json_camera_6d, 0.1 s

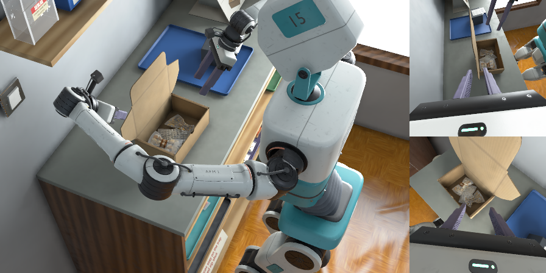R -12 -177 1810, -49 67 57, -21 -72 66, 72. L -258 -70 1593, 30 6 95, 89 35 -30, 34. Base. Camera 2309, -1 -64 -77
{"right": {"position": [-0.012, -0.177, 1.810], "rotation": [-0.847, -0.203, -0.491, -0.212, -0.718, 0.663], "gripper": 0.072}, "left": {"position": [-0.258, -0.070, 1.593], "rotation": [0.348, -0.936, -0.050, 0.889, 0.346, -0.298], "gripper": 0.034}, "base": [0.000, 0.000, 0.000]}

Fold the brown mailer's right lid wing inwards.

{"right": {"position": [-0.011, -0.216, 1.821], "rotation": [-0.766, -0.076, -0.638, -0.444, -0.656, 0.611], "gripper": 0.068}, "left": {"position": [-0.249, -0.077, 1.624], "rotation": [0.353, -0.934, -0.052, 0.885, 0.352, -0.304], "gripper": 0.034}, "base": [0.000, 0.000, 0.000]}
